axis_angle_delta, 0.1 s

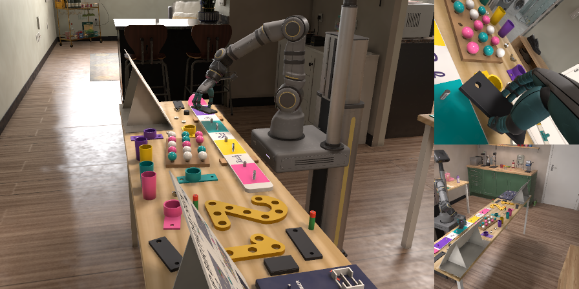R 376 -114 93, 2 2 -100, 91 42 3, 37, tips 13 14 104, 17 64 105, 3 64 105. Base. Camera 757 1522 589, -24 -90 -36, -97 25 2

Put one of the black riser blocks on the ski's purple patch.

position: -1.3 -7.3 0.0; rotation: -0.06 0.01 -1.00 8.0; gripper: 2.2; thumb: 0.1 1.5 -0.3; index: 0.0 -1.1 -0.2; middle: 0.0 -0.5 -0.1
base: 0.0 0.0 0.0
